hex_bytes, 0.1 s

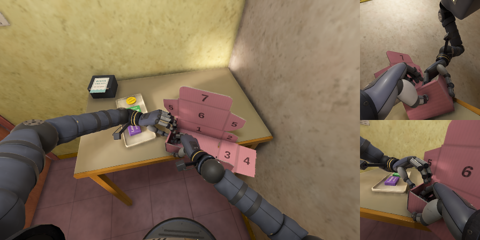R -24 610 327, -56 79 25, -4 -33 94, 36, tips 17 20 125, 20 72 125, 4 71 125, -13 68 121, -27 71 110. L -37 558 366, 80 55 -23, -54 84 9, 38, tips 14 -15 124, 20 -67 125, 4 -69 124, -12 -65 122, -28 -67 109. Base. Head 3 52. Camera 1442, 0 79 61, 100 0 0

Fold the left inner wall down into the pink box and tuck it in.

8008008008008008009E28008008008008008008008008008008008008008008008078067FE8207FC819C19800800800800800800800800800800800800800800800800800800800800
